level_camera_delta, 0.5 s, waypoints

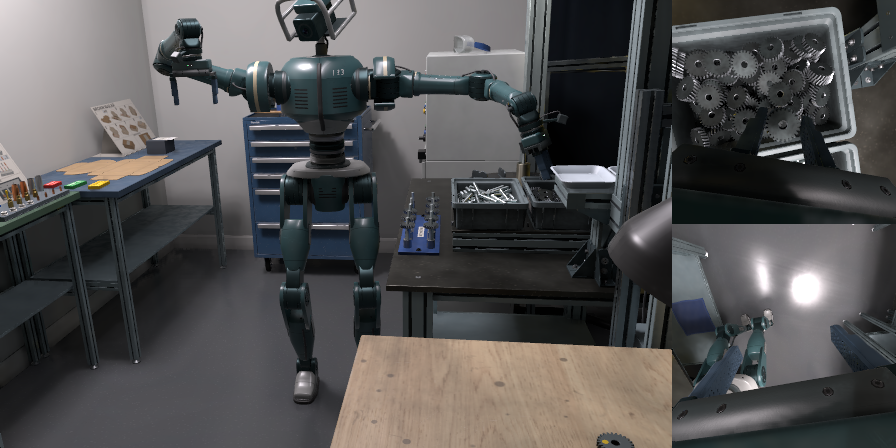R -438 182 1879, 0 100 0, -100 0 6, 110. L 588 408 1680, 33 92 -21, -53 0 -85, 41. Base. Camera 1410, -1 30 95, 100 4 0

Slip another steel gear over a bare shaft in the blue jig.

R500500500 L498476500504500505490 B500500500
